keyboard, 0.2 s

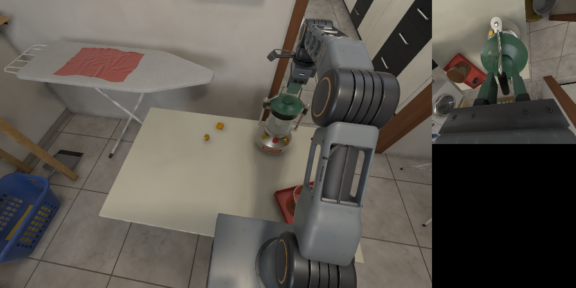R 277 479 575, -1 100 0, 23 0 97, 30. Base. Camera 812, 0 83 56, 100 0 0

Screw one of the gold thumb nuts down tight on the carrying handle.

> r13 w1
